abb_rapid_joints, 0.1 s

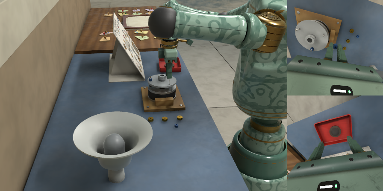R joints 57 41 -37 86 108 -136 56, 536 -340 125, 0 0 -100, -35 94 -1, 75. L joints 109 32 -110 117 118 -88 134, 408 112 167, 0 0 -100, -43 90 1, 14. Torso joints 311. Base. Camera 86 1215 688, 32 -82 -47, -93 -36 -1
T_ROB_R: MoveAbsJ [56.7,41.3,-37.3,85.5,107.8,-136.2,55.5], vmax, fine, tool0;
T_ROB_R: g_MoveTo 75.2;
T_ROB_L: MoveAbsJ [109.5,31.7,-109.6,117.1,118.5,-87.9,134.3], vmax, fine, tool0;
T_ROB_L: g_MoveTo 13.8;
Set_torso [311.4];
Set_base [0.0,0.0,0.0];

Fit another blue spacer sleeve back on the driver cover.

T_ROB_R: MoveAbsJ [56.8,41.3,-37.4,85.7,107.9,-136.2,55.7], vmax, fine, tool0;
T_ROB_L: MoveAbsJ [106.9,24.3,-109.2,111.5,116.9,-86.0,135.9], vmax, fine, tool0;
T_ROB_L: g_MoveTo 0.0;
Set_base [-0.1,0.0,0.0];
